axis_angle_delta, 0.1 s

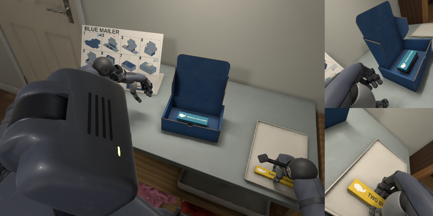R 535 -394 821, 0 0 -100, 100 -2 0, 27, tips 16 24 124, 21 67 126, 4 66 125, -12 65 122, -28 62 109. L 611 180 938, 0 -29 -96, -87 47 -14, 33, tips 15 -23 125, 20 -71 126, 4 -71 125, -13 -71 121, -28 -74 110. Base. Camera -59 -184 1601, 67 28 -69, 40 -92 1

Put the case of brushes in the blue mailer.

right position: 0.0 0.1 1.6; gripper: 1.2; thumb: 0.0 1.3 -0.4; index: 0.0 -0.8 -0.2; middle: 0.0 -0.3 -0.1; ring: 0.0 -0.2 -0.1; little: 0.0 0.0 0.0
left position: 0.0 0.0 0.0; gripper: 3.3; thumb: 0.0 0.0 0.0; index: 0.0 0.0 0.0; middle: 0.0 0.0 0.0; ring: 0.0 -0.1 0.0; little: 0.0 0.0 0.0
base: 0.0 0.0 0.0
